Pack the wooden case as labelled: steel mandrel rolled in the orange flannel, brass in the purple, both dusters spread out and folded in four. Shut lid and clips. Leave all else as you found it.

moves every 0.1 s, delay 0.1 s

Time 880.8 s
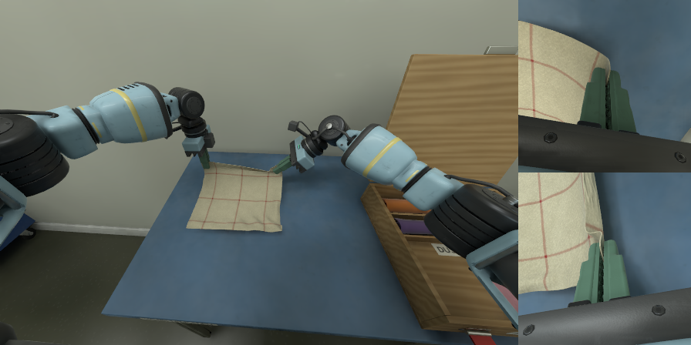C542 R510600360430571507508497600002e583565288 L452599365505600502508498600002e406542300 E505542

hold
R501499500
hold
hold
R500496499 L499496499
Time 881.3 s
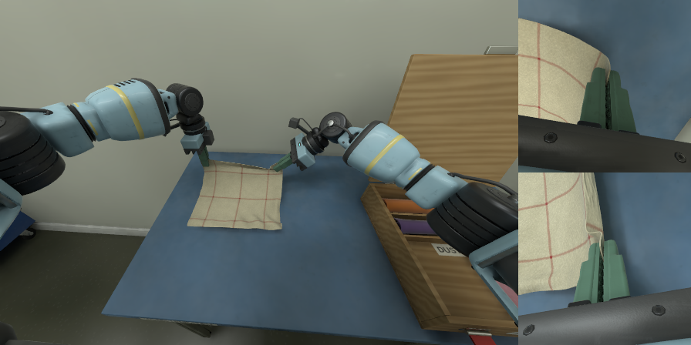C542 R510598360430570508508497600002e583565288 L452597365506600503508497600002e405541300 E505542

R500491498500500500500 L499491498e500492500
R501486496 L499486496
R501482493499500501500 L500481493
R500477491e510487498 L499477490499500500500
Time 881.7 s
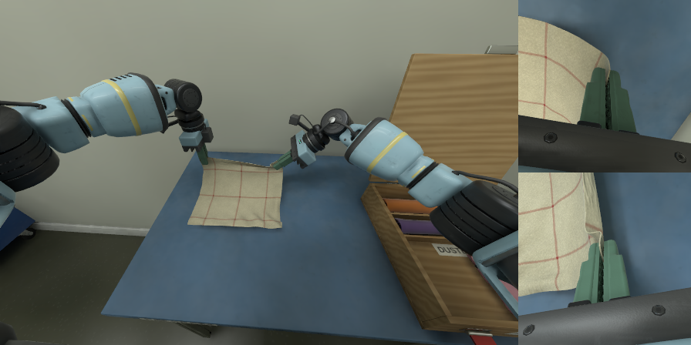C542 R509595359429570508508497600002e585563287 L451594364506600503508497600002e405538299 E505542

R499475488499500501500 L499475488
R499473486 L498474486499500500500
R500473483499500501500 L498472484499500500500
R499471480499500501500 L498470481
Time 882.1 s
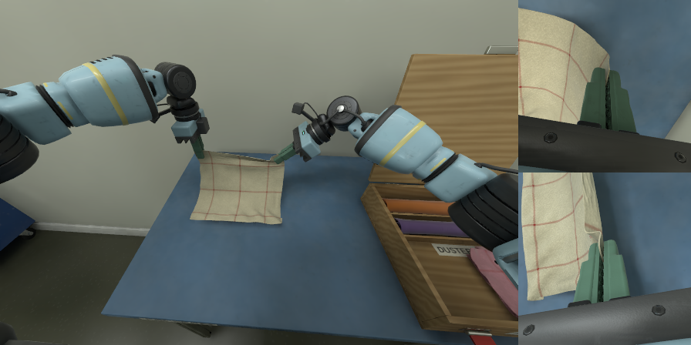C542 R509585354428569508508498600002e589559286 L451584359506600502508498600002e401533297 E505542

R499469477499499502500 L498469477499500501500e489483491
R498469474499499502500 L498470474498500501500e488483489
R498470472 L498470472e487483488
R498471471499500501500 L498471471
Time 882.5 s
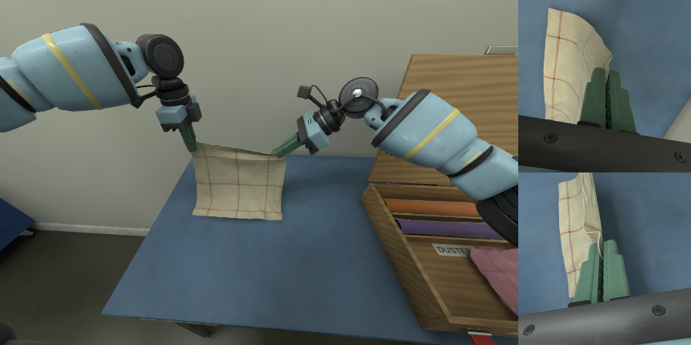C542 R508572345427568507508499600002e596554284 L450571349505600501508499600002e396527293 E505542

R498471471499500502500 L498472471
R498473470 L498473470
R498473469500499502500 L497473469
R498475469500499502500 L497475469e488487486
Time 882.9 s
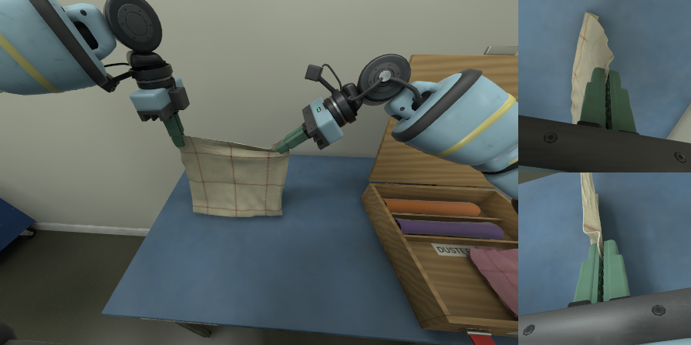C542 R507560332425566506509500600002e602549281 L449559337505600500508499600002e390521287 E505542

R497479469 L498479469
R497483470500500501500 L498484469499500500500
R498488471 L497488470
R498492472 L498491471
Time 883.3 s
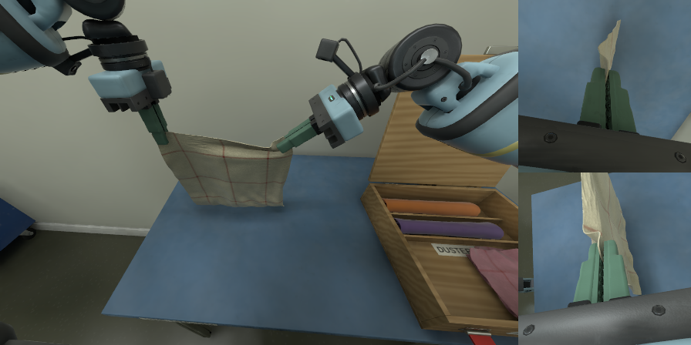C542 R506551318424565507508500600002e607546277 L448550323505600500508499600002e384517282 E505542

R498493472 L498493472
R498493473e508493493 L498493473e490495488
R498494474e508493493 L498494474e491494488
R498496476e507495494 L498496476
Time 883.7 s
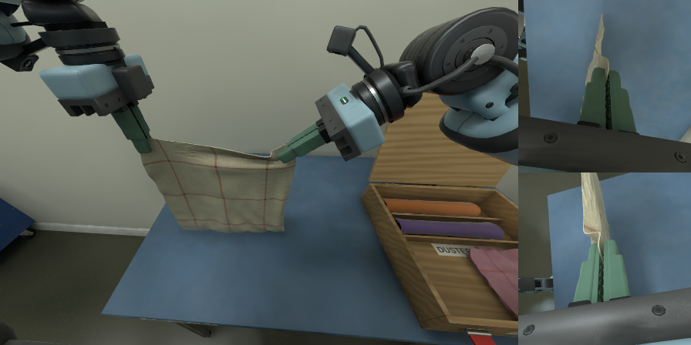C542 R505547305424565507509500600002e612543273 L447546309505600500508500600002e379515275 E505542

R498497479e506497495 L498497480
R499499484e505499496 L499498485
R499499489e502498498 L500499489
R500500495e501499499 L500501494
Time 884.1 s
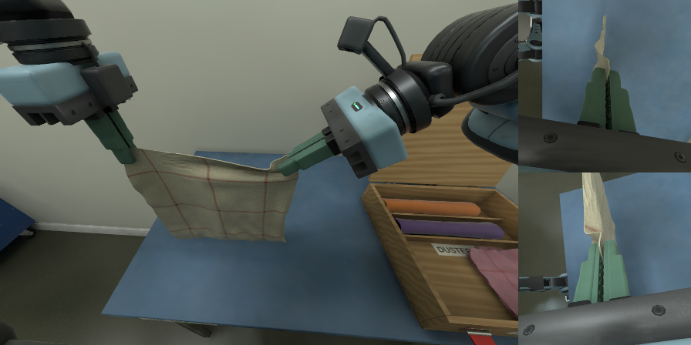C542 R505547297424565507509499600002e613542272 L446545302505600500508500600002e377515273 E505542

Re500500500
hold
R500500500500500501500
hold
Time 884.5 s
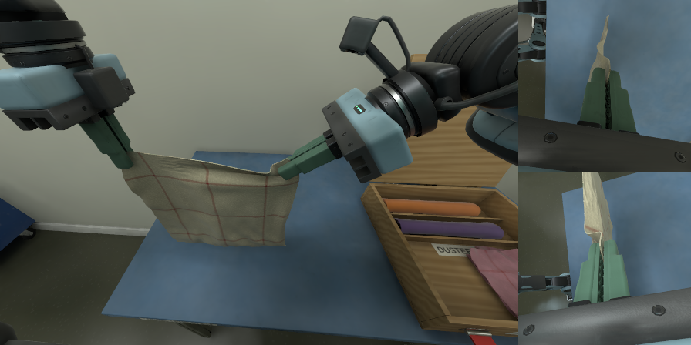C542 R505546296424565506508500600002e613541271 L446546300505600500508500600002e376515273 E505542

hold
hold
hold
hold
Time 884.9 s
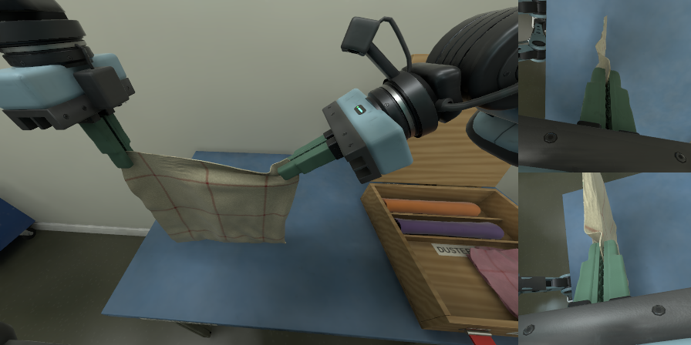C542 R505546296423564507508500600002e614542271 L446546300505600500508500600002e376515273 E505542

hold
hold
hold
hold
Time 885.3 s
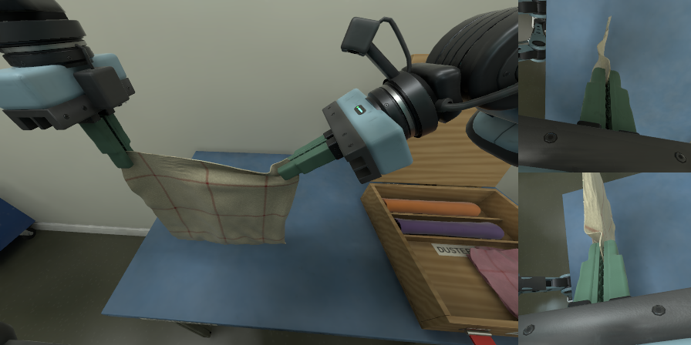C542 R505546296423564507508500600002e614542271 L446546300505600500508500600002e376515273 E505542

hold
hold
hold
hold
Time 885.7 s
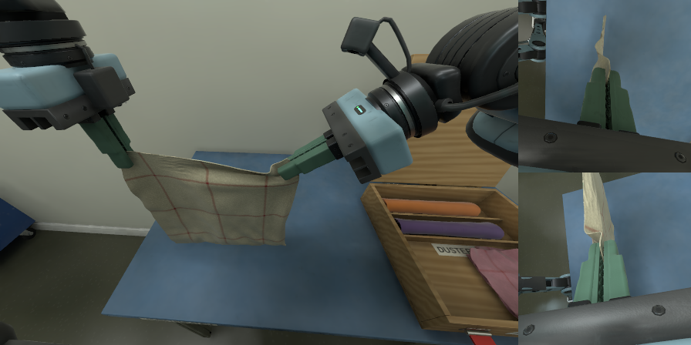C542 R505546296423564507508500600002e614542271 L446546300505600500508500600002e376515273 E505542

hold
hold
hold
hold
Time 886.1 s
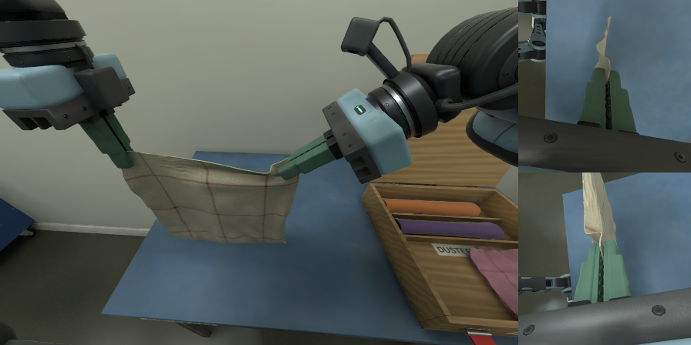C542 R505546296423564507508500600002e614542271 L446546300505600500508500600002e376515273 E505542

R500501499 L500501499
R500503497 L499503497
R500505495 L499504495
R500506494 L499505494
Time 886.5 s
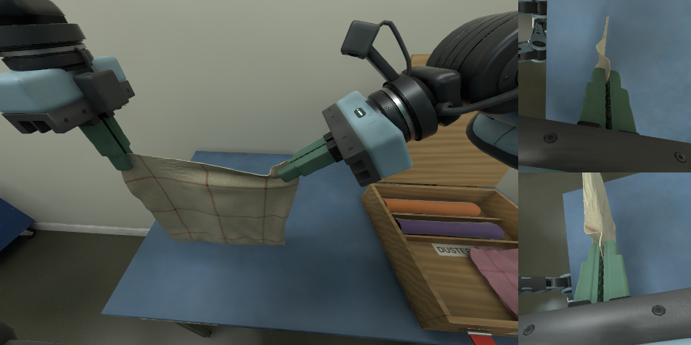C542 R504548294423564507508500600002e614542271 L446547299505600500508500600002e375515272 E505542

R500507493 L499507493
R499508492 L500508492
R499508492 L500508492
R500507492 L499508493
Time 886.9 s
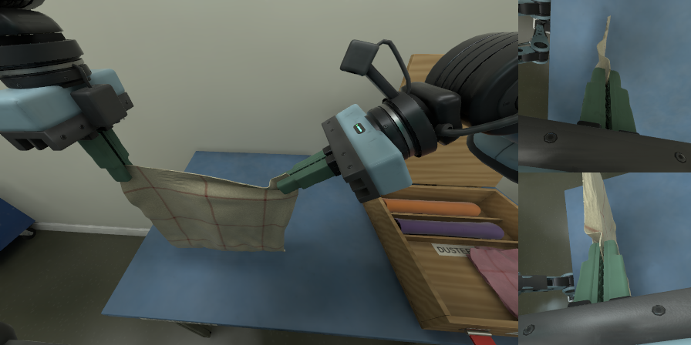C542 R504550292423564507508500600002e615543270 L446549296505600500508500600002e374516272 E505542

R500507493 L499507493
R500507494 L499506494
R500505495 L500505495
R500504496 L500503497
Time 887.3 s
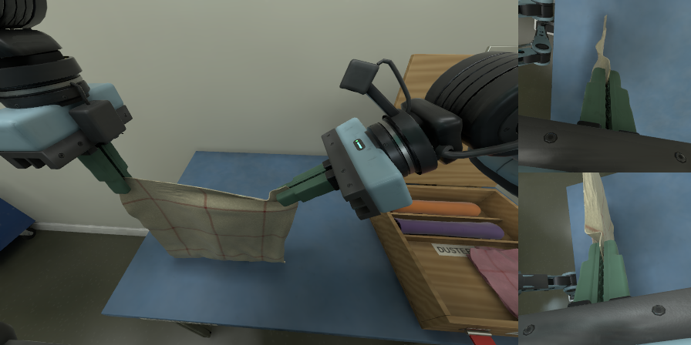C542 R504553289423564507508500600002e616544269 L446553294505600500508500600002e373518271 E505542

L500501498
hold
hold
hold
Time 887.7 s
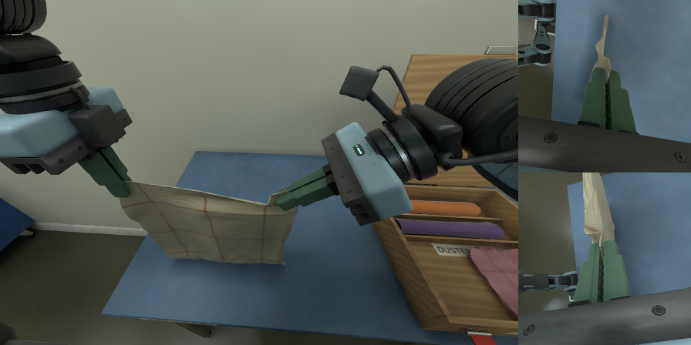C542 R504554288423564507508500600002e616545269 L446553293505600500508500600002e372518270 E505542

hold
hold
hold
hold
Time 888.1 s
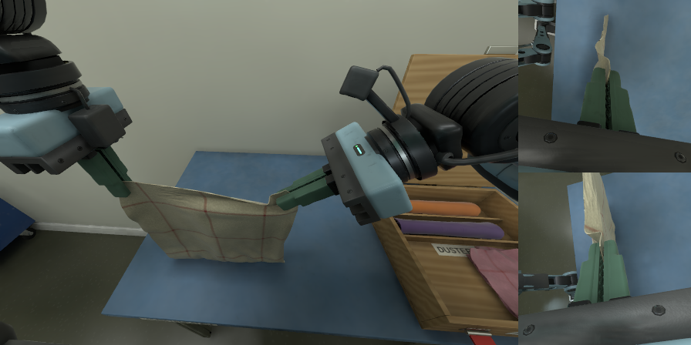C542 R504554288423564507508500600002e616545269 L446553293505600500508500600002e372518270 E505542

hold
R500502504 L500502504
R501505510 L500505510
R502508516 L501508516
R502510521500500499500e497503503 L502510521
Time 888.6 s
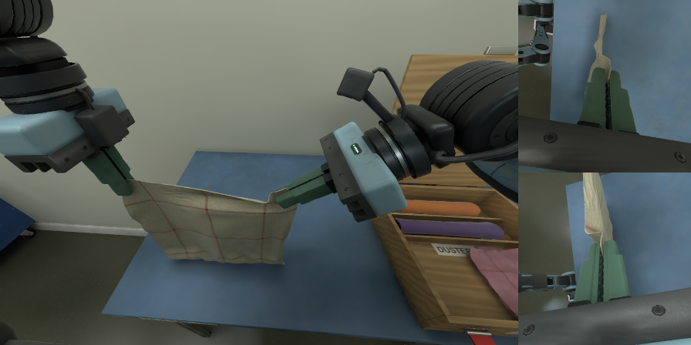C542 R504555291423564506508500600002e616547270 L446554296505600500508500600002e373519272 E505542

R502513525 L502513525e506502508
R502515528500500498500 L501515528
R503518529 L502517530
R503520529500500498500 L502520530
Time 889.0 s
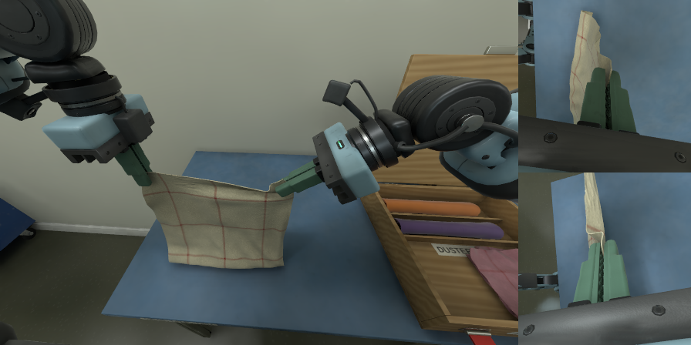C542 R505561302425565506508500600002e613550272 L447560307505600499508500600002e376522277 E505542

R503522529 L502522528
R503523528500500499500 L502523527
R503524527500500499500 L501524527
R502525526 L501525527e509509511
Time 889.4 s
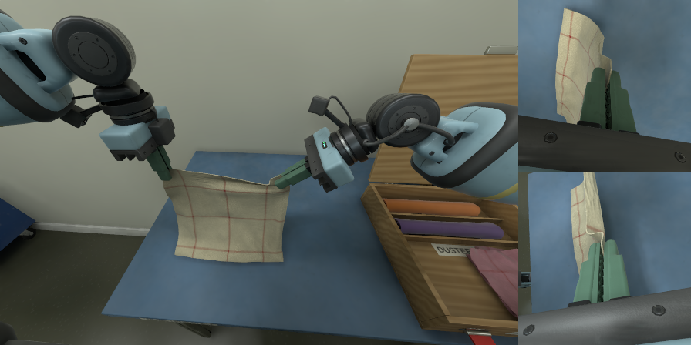C542 R506569313425566506508500600002e611554274 L448568318505600499508500600002e379525281 E505542

R502525526500500499500 L502525526e510508511
R503525526 L502525526e509509510
R503525525501500499500 L501525526e511509511
R503526525 L501525525
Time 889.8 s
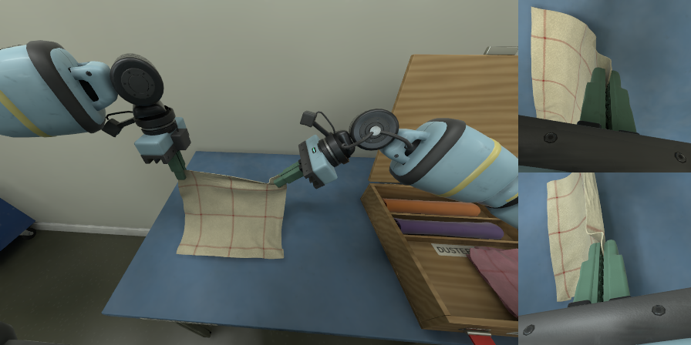C542 R507580325426567505508501600002e607559277 L449579329505600499508500600002e383529286 E505542

R502525525500500498500 L502525525
R502525524 L502525525
R503524524 L501524525
R503525525500501499500 L501524524
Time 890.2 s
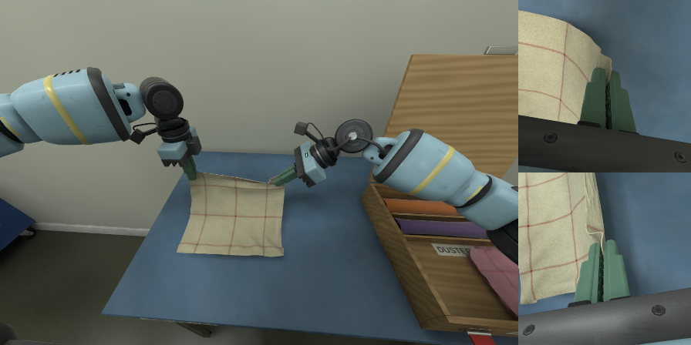C542 R508591336427568505507500600002e601564280 L450590341505600499508500600002e389534291 E505542

R503523524 L501524524
R503523523501500498500 L501523524
R503521522 L502521522e516510509
R502519521500500498500e482502508 L501519521e517507509
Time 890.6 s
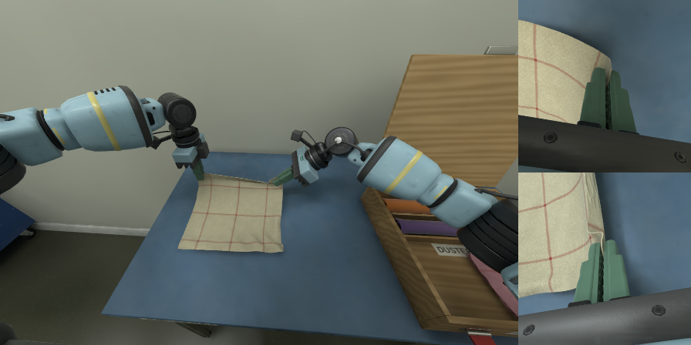C542 R508602347428569506508500600002e592569283 L451602352505600499508501600002e397541296 E505542

R502516519 L501516519
R502512517500500498500 L501513517
R502511513 L500511514
R502507511 L500506511
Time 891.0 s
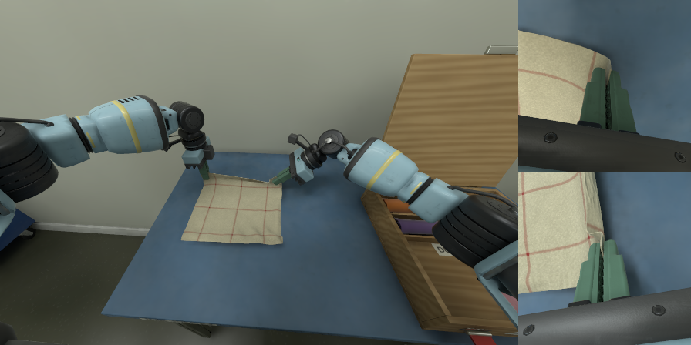C542 R509609355429570505508501600002e586570286 L451608359505600499508500600002e402544299 E505542

R502504508 L500503508
R502501505 L500501505
R501500503
hold
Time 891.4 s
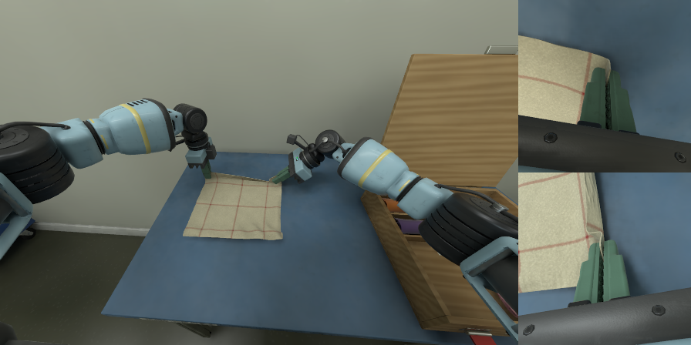C542 R509611358429570505508501600002e582570287 L451610363505600499508500600002e406546300 E505542

hold
hold
R500499502501500500510 L500500501500500500510
R499499504501500500522 L500500503500500500522
R497500506 L500501505
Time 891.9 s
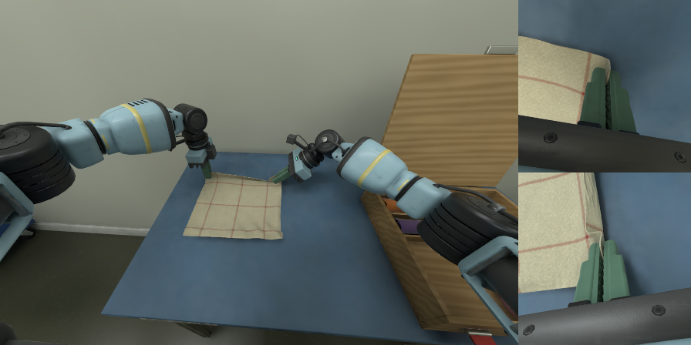C542 R509611359429570505508500600002e581570287 L451610364505600500508500600003e406546300 E505542

R494500508500500500530 L501501506500500500517
R494501509 L501502506
R494502510500500500534 L500502507500500500506
R494501510 L500502506
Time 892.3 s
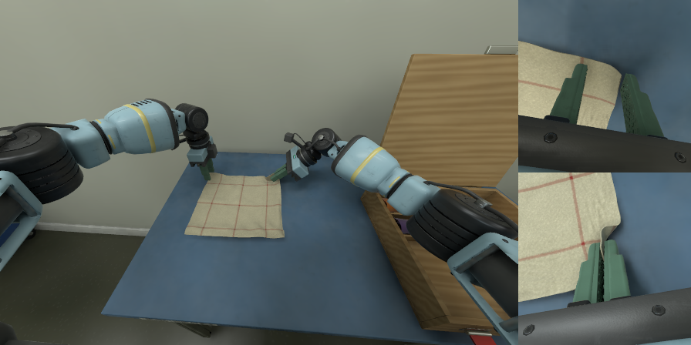C542 R507611362429570506508500600009e576569289 L452611366505600500508500600034e409547301 E505542

R494499509 L501500505
R496496507 L501496504
R498493505 L500493503
hold
